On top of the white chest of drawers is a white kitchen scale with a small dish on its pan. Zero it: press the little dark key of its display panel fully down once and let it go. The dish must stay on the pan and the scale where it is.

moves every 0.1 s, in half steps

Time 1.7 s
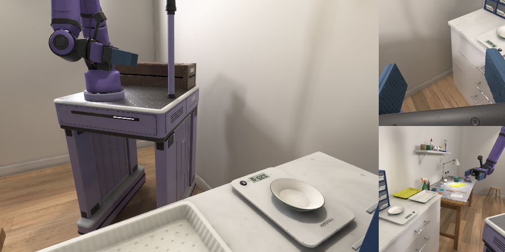C520 R459506421599517503504491400094e403403462

R501498503500500500460
R514504494503504504460
R534514481505508512460
R554524467507514517460
R569532454511520523460
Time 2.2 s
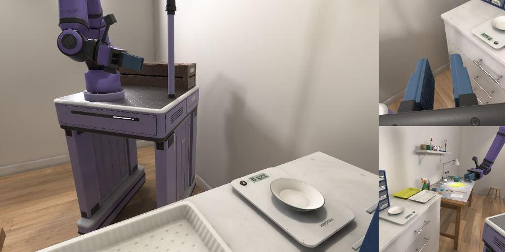C520 R467510415597525496497496400012e406403461

R577538449512522526477
R580542446511524528500
R579544448513524529500
R579544448514524527500
R577544449512524526500
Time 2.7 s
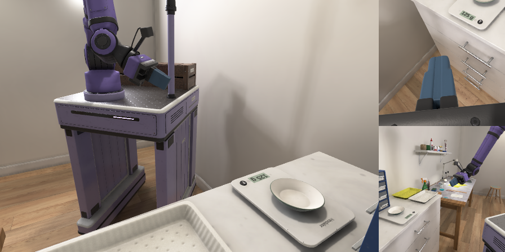C520 R489522401585549482476506403000e418407457

R577548449511524528500
R577550449511524528500
R577552447511524528500
R577552449511524528500e562544468
R578554449514524527500e553552457
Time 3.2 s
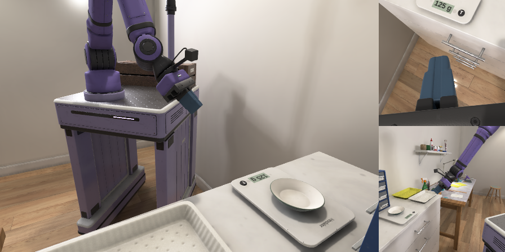C520 R510536387565571473455508411000e433417449

R565548458511520523500e536552453
R545536467507514517500e538540472
R536524473505512513500e561530503
R534524477505512513500e585528526
R538528477505512513500e602538537
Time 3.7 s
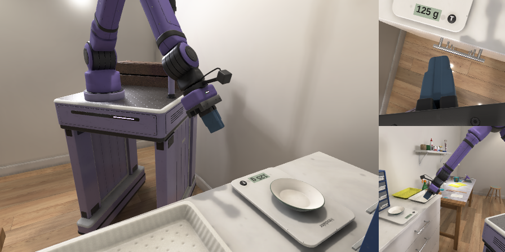C520 R521545379551581472444507418000e449428445

R546534469506514514500e616554541
R553542466509516518500e624576543
R554546462510518521500
R557550461509518522500
R552542467506516519500
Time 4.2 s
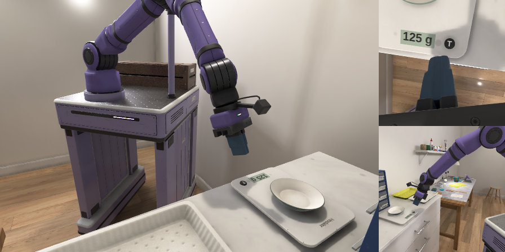C520 R537559368530592474431503428000e480450456

R538532477505512513500
R522518486503508508500
hold
hold
hold
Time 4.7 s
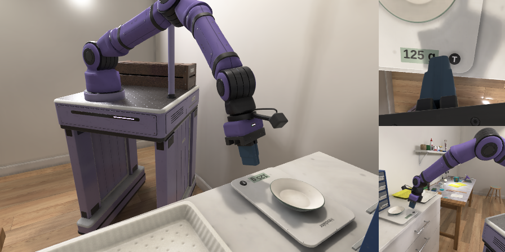C520 R542563365525594474427500431000e489462457

hold
R499498502
hold
R496496503
R496494504
hold
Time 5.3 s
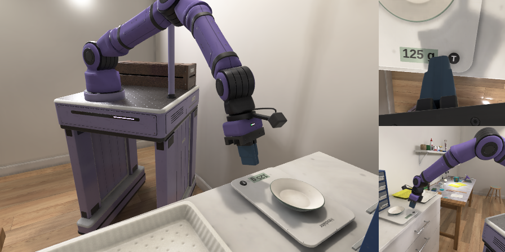C520 R541562365525593474427500431000e488462457

hold
R500502500
R498520486
R495540473
R495542478
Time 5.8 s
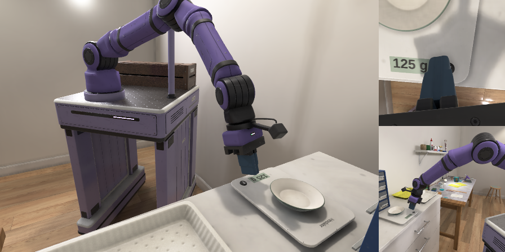C520 R541569361524594474427500431000e489466454

R500532491
R500522500
R499516502
R499510502
R499508502
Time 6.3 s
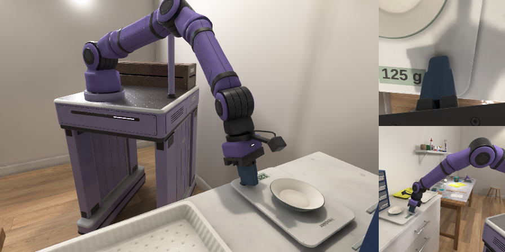C520 R541574360525593474427500431000e489471452

R499506502
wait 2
R499488502
R498468504500500500540e503484513
R494442508498500499540
R488420516498500499540
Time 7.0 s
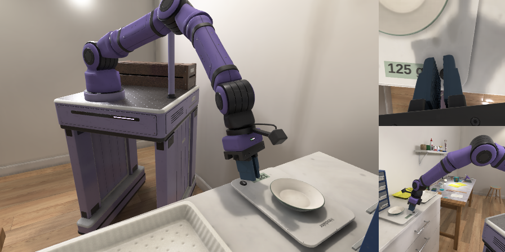C520 R541568361525593474427500431019e489467454

R473410527500500500540
R463408540500500500540
R454418553500500500535
R449432558
R456452548
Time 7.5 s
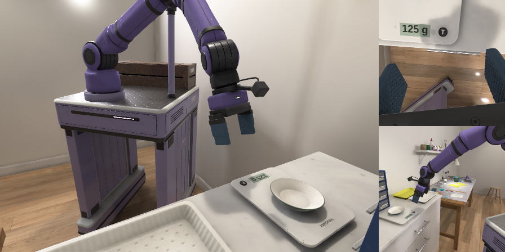C520 R531547372525593474427500431094e482444465

R467470535
R482488518
hold
hold
hold
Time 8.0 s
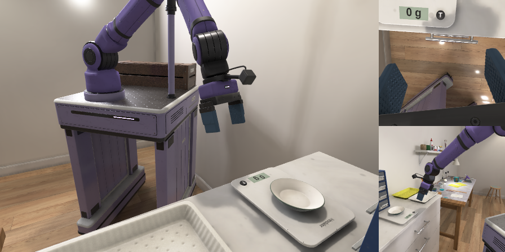C520 R527543376525593474427500431094e479439468

R498498504
hold
hold
hold
hold
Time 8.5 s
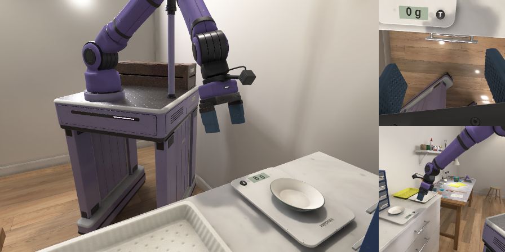C520 R526543376525593474427500431094e479439468

done
